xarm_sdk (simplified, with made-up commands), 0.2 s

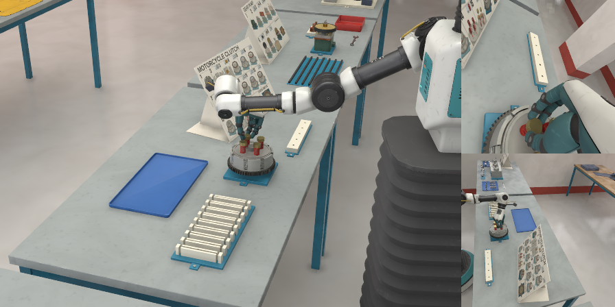R 534 -349 126, 0 -1 -100, -71 -71 0, 16, tips 15 29 124, 25 59 126, 6 61 125, -10 43 56, -22 42 51. Base. Camera 481 1543 1054, 5 -88 -47, -100 -6 1
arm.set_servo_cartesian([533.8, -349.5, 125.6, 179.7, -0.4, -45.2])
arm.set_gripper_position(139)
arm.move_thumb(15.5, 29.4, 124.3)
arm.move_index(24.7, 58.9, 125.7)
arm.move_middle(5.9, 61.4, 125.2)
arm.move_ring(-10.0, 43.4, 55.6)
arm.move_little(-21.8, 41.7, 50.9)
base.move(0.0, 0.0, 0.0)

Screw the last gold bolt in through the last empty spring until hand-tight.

arm.set_servo_cartesian([532.8, -347.6, 125.5, 179.7, 0.0, -45.2])
arm.set_gripper_position(7)
arm.move_thumb(16.0, 47.4, 118.8)
arm.move_index(21.7, 47.6, 121.3)
arm.move_middle(5.7, 51.2, 120.4)
arm.move_ring(-10.3, 42.8, 55.7)
arm.move_little(-21.5, 41.7, 50.9)
base.move(-0.1, 0.0, 0.0)
